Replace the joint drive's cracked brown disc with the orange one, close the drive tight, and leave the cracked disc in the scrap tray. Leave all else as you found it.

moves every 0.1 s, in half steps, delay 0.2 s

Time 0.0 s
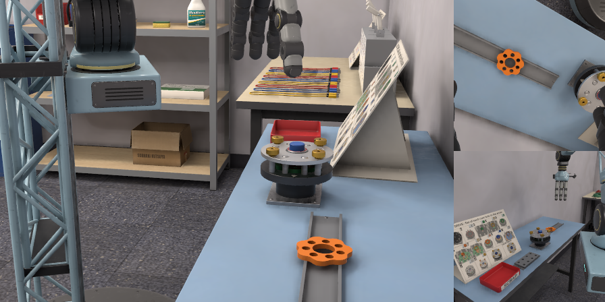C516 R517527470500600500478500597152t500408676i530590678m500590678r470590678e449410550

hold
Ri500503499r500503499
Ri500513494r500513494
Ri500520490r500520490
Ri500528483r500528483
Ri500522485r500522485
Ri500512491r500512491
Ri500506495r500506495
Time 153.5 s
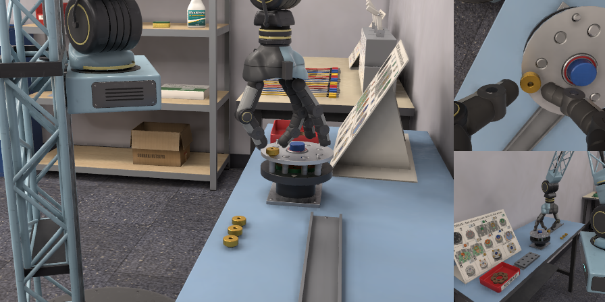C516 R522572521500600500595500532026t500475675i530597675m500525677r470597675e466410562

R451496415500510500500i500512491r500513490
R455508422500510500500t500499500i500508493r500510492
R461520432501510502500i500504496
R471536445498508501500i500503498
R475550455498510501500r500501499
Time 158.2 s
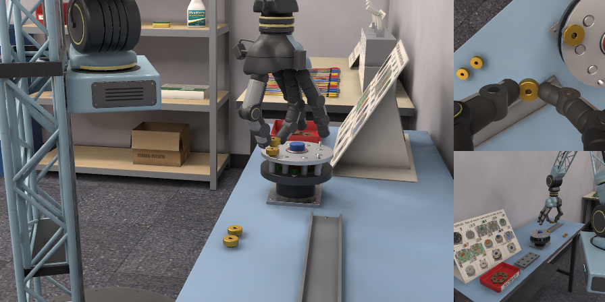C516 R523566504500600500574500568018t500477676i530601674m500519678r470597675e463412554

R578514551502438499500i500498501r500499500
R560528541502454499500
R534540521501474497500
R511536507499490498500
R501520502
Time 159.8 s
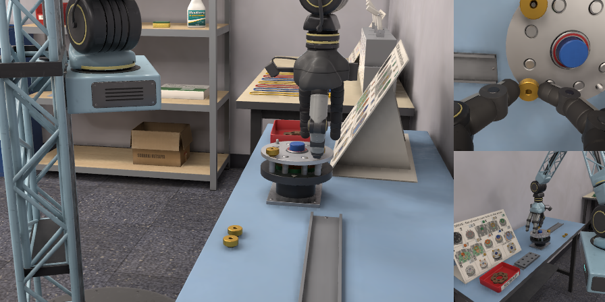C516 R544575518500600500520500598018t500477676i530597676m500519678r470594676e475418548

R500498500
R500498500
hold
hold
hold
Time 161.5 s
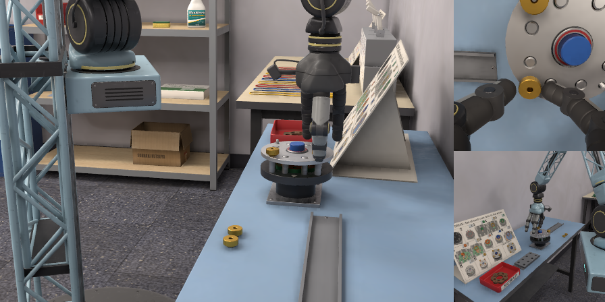C516 R545576517500600500520500598030t500472676i530605672m500525678r470602673e476419548

R506498433i500509493r500512491
R492498449r500509493
R481502484i500506495
R474502516i500505496r500502498
R465500531i500505496
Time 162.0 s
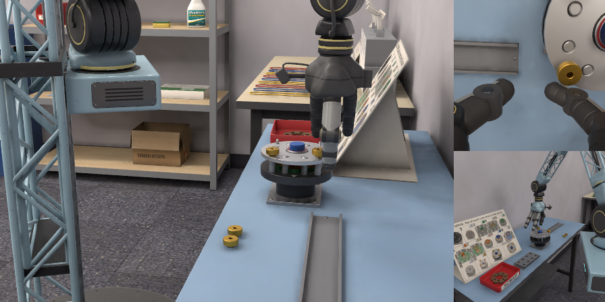C516 R547576506500600500520500598033t500471676i530617664m500527679r470623658e477422542

R456502539i500505496
R455504541i500505496m500513503r500503497
R466506537m500519506
R482506528501498502500m500522507
R499504514i500502498m500520506
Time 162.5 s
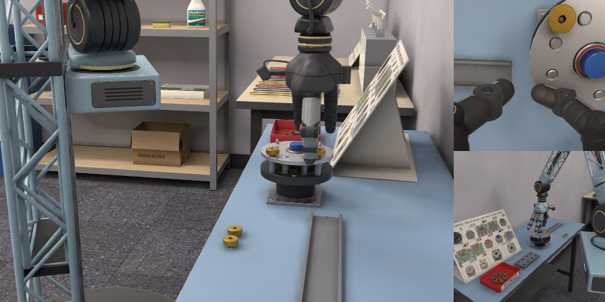C516 R539576512500600500521500598019t500471676i530623658m500514674r470621660e472418546

R513502499m500505501
R525498480m500496499r500504496
R531496470m500493498
R535494465m500493498
R540496462m500485497
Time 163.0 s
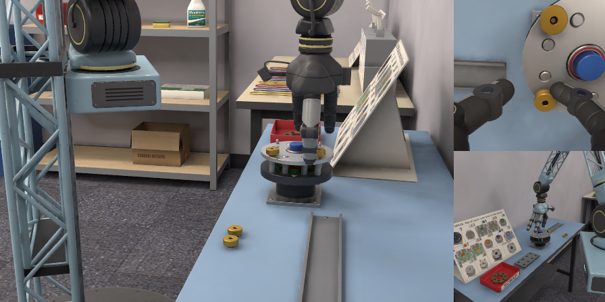C516 R540576513499600500520500598041t500471676i530623659m500536680r470622659e473418546

R535500465m500477496
R519502474m500472494
R498504489m500476494
R486502504m500493498
R475502517m500505502
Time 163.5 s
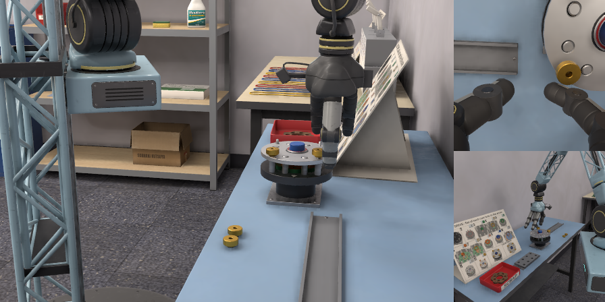C516 R548576506500600500520500598028t500471676i530623659m500523677r470622660e477422542

R467500527m500508503
R461500536m500509503
R458502539m500515505
R468506536m500521506
R481506526m500523507
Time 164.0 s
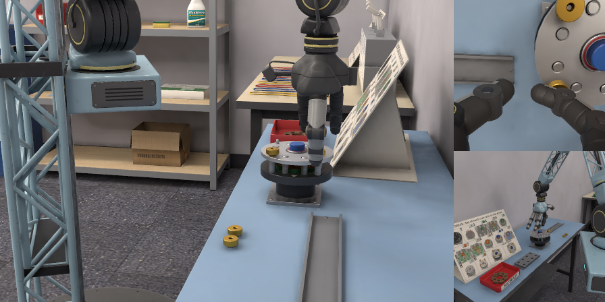C516 R541576511500600500520500598017t500471676i530623659m500511673r470622660e474419545

R500504512m500520505
R513500499m500504501
R526498482m500496499
R531496470m500492498
R535494465m500493498
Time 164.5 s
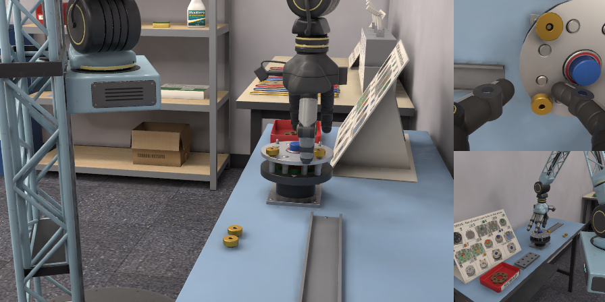C516 R539576514500600500520500598040t500471676i530623659m500534680r470622660e472418547

R540496462m500485497
R535500465m500477496
R518502472m500472495
R506502487m500477494
Rm500494498
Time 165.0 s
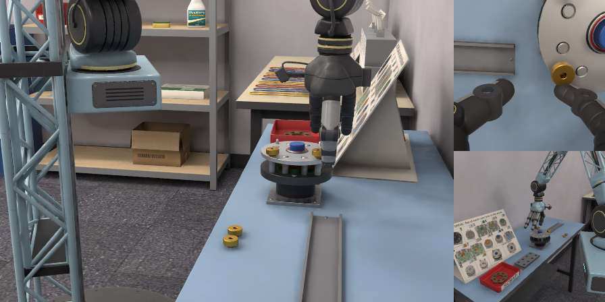C516 R548576507499600500520500598037t500471676i530623659m500532679r470622660e476422543

Rm500505502
Rm500508503
hold
R496500500m500503501
R488502503m500502500
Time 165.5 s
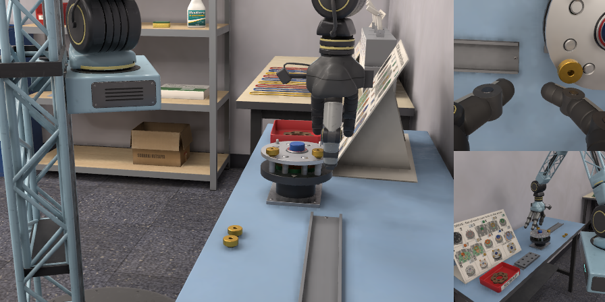C516 R548576506500600500520500598030t500471676i530623659m500524678r470622660e477422542

R478502511
R470500523
R461502533
R454504540m500508503
R460506538m500516505
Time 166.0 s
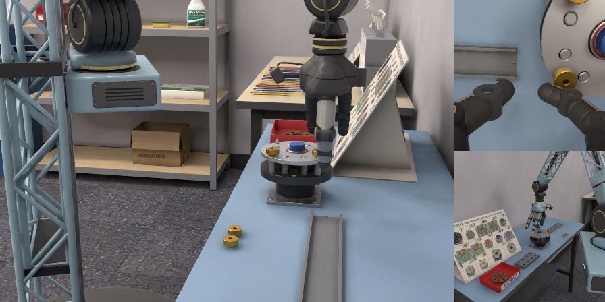C516 R544576508500600500521500598022t500471676i530623659m500516675r470622660e475421543

R473506533m500520507
R491502520m500522506
R509502506m500511503
R522500489m500499499
R529496475m500494498
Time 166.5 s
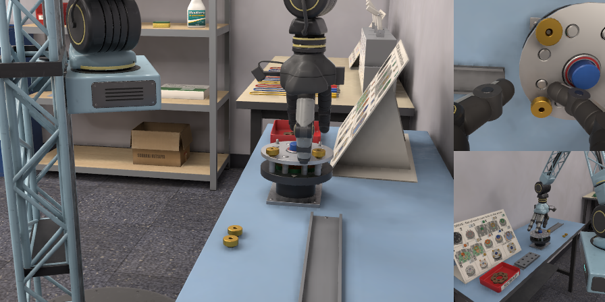C516 R538576515500600500520500598038t500471676i530623659m500532680r470622660e472417547

R531496467m500493498
R539494460m500490498
R538498463m500481497
R528502469m500473495
R507504481m500472494
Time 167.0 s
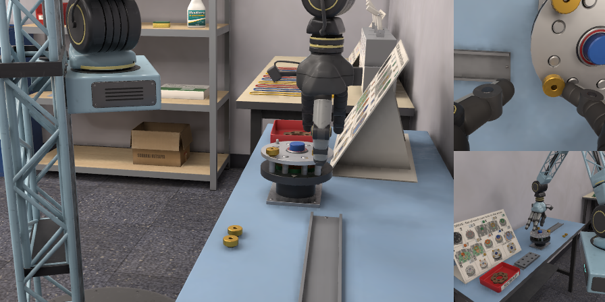C516 R546576510500600501519500598051t500471676i530623659m500546681r470622660e475420544

R492502495m500482495
R480502510m500501501
R470500523m500508503
R465500531m500509503
R459502537m500512503
